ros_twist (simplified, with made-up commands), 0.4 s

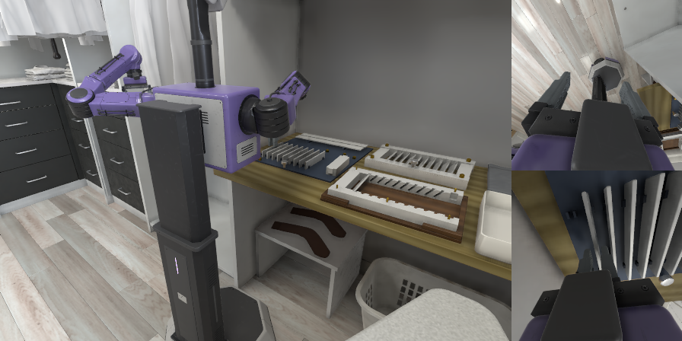R 561 53 57, 0 0 -100, -9 -100 0, 19. L 147 536 290, 0 0 -100, 77 -64 0, 94. Base. Camera -644 -688 528, 75 53 -40, 57 -82 -2

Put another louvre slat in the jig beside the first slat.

right_twist: {linear: {x: 0.000, y: 0.000, z: -0.013}, angular: {x: 0.00, y: 0.00, z: 0.00}}
right_gripper: {position: 0.019}
left_twist: {linear: {x: 0.000, y: 0.000, z: 0.000}, angular: {x: 0.00, y: 0.00, z: 0.00}}
left_gripper: {position: 0.094}
cmd_vel: {linear: {x: 0.000, y: 0.000}, angular: {z: 0.000}}
